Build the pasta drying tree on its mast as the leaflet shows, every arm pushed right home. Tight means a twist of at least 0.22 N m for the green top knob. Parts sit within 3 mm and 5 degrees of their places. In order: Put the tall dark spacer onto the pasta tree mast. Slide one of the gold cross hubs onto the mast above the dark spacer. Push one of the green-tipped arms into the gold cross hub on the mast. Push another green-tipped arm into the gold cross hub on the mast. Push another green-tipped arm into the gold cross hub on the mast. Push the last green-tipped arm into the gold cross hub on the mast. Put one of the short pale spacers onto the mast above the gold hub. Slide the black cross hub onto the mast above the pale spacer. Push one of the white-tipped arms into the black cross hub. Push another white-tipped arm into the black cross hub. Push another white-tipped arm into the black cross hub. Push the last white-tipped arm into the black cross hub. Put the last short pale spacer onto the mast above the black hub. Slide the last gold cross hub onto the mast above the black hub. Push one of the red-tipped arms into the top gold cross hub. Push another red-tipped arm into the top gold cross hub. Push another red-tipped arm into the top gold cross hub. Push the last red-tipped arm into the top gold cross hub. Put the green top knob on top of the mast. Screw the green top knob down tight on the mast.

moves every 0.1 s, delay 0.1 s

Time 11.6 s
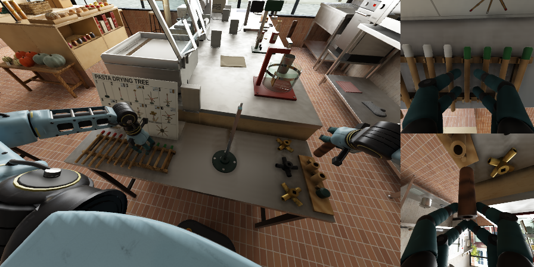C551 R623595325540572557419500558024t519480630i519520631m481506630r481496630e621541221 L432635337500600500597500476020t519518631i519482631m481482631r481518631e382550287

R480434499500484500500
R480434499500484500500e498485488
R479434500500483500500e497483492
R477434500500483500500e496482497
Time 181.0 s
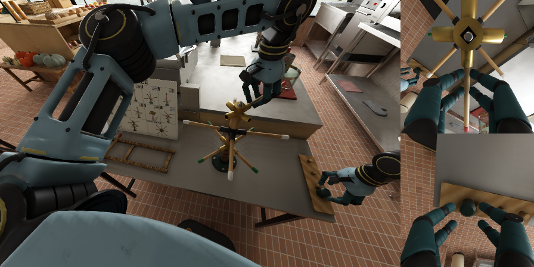C551 R619630287499600500499500600040t519472631i519528631m481528631r481472631e621549214 L542565337509599506444500583005t518510630i519489631m481489630r481510630e462522317

hold
L498499499
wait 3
Lt500487494i500522488m500521489r500480490
L497499499t500497499i500506498m500505498r500495498
Lt500502500i500498500m500498500r500502500
Lt500503500i500497500m500497500r500503500
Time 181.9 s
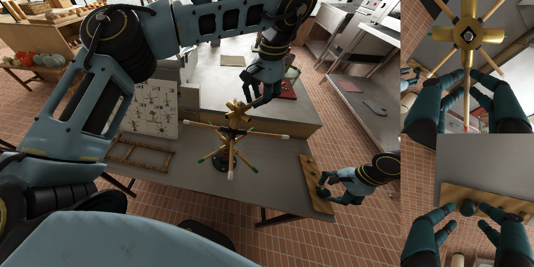C551 R620631287499600500499500600040t519472631i519528631m481528631r481472631e621549214 L542565337509599506444500583008t518511631i519487631m481487631r481511631e463522317

Lt500506500i500495500m500495500r500506500
L498498499t500506500i500495500m500494500r500507500
L499494499m500497500r500505500
L501487501500501500500
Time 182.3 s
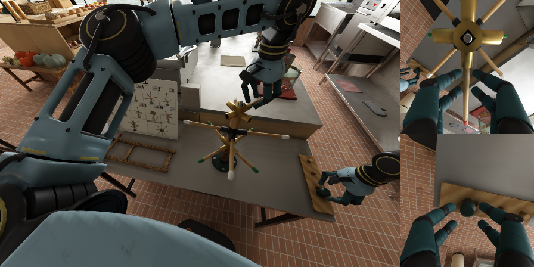C551 R620630287500600500499500600040t519472631i519528631m481528631r481472631e622550214 L542564337509599506444500583019t518518631i519482631m481482631r481518631e463522317

L507481508500505501500
L509478518500509501500
L495484530500515501500
L474491538500519500500
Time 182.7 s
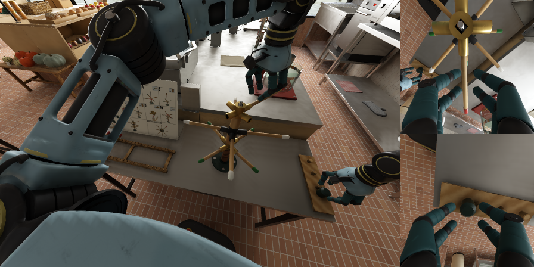C551 R620631287499600500499500600040t519472631i519528631m481528631r481472631e621550215 L544558343508600504453500588021t518518631i519481631m481482631r481518631e469522315

L454497537500521500500
L443499530500522500500
L438500514501522501500
L436501501501523501500
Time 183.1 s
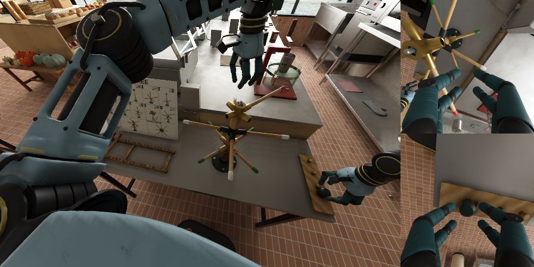C551 R620630287500600500499500600040t519472631i519528631m481528631r481472631e622549214 L527557354509600502477500597021t518519631i519481631m481482631r481519631e456523319

L435505492500522502500
L434510490499522502500
L435517490499522502500
L436522491499522502500
